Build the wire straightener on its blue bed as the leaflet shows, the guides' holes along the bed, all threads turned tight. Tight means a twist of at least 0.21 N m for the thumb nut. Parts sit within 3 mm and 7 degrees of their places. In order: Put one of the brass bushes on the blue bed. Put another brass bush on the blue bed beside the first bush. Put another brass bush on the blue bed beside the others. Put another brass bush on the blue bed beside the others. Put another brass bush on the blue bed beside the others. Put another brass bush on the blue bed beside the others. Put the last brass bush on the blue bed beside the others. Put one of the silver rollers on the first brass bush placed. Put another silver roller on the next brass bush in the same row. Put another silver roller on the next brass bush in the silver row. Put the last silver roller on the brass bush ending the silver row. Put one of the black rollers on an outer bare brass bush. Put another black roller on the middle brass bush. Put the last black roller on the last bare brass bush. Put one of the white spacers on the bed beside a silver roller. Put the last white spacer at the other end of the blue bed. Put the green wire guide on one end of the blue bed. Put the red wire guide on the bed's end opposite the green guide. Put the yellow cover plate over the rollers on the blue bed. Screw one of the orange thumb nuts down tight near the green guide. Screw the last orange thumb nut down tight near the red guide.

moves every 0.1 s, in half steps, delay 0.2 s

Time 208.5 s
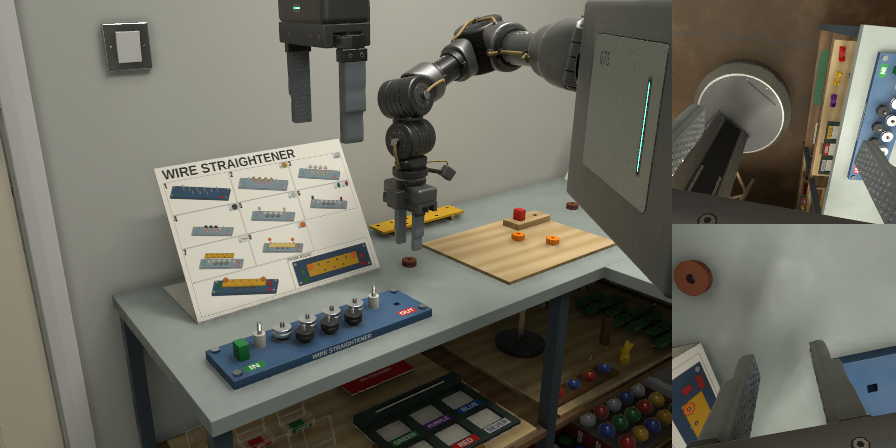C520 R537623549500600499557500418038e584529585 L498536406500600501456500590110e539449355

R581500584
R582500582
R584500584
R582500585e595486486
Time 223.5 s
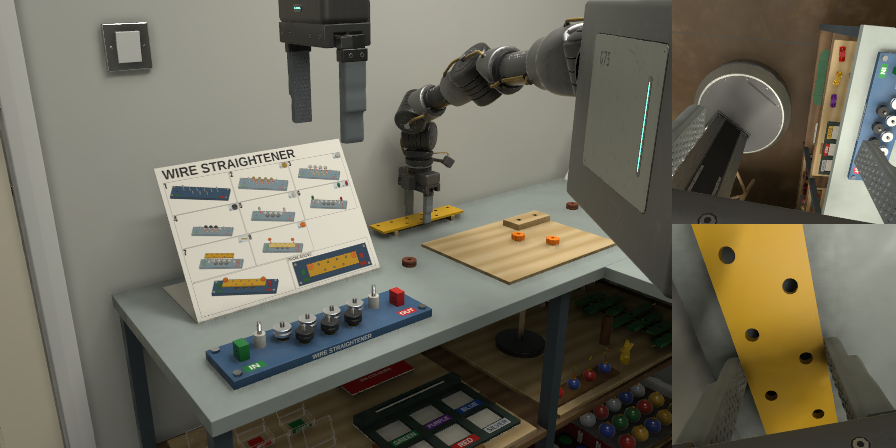C520 R548638634500600500557500418058e575540582 L498536406500600500456500590110e539449355

R512430458
R522452427
R529476401
R528490390
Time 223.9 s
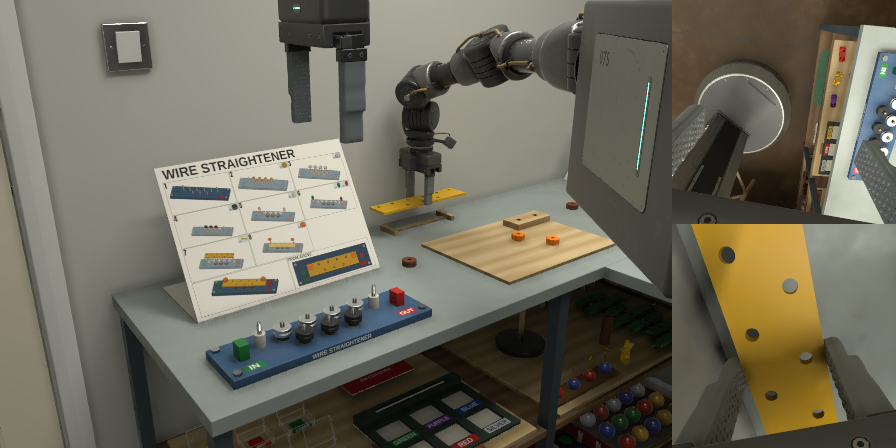C520 R549624629500600501557500418058e590531586 L497536406500600500456500590110e539449355

R520498381
R511498378
R502498376e535506496
R494500377e515508497
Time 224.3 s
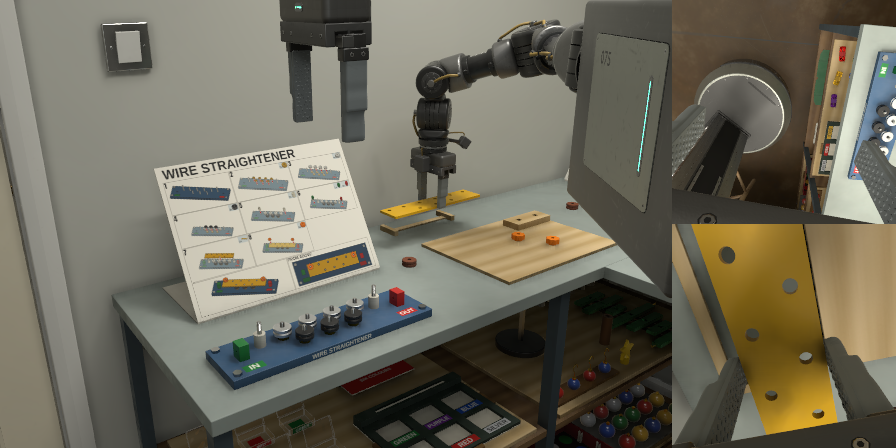C520 R554622607500600501557501418058e608531586 L498536406500600500456500590110e539449355

R483500378
R471500379
R459500384
R451500388
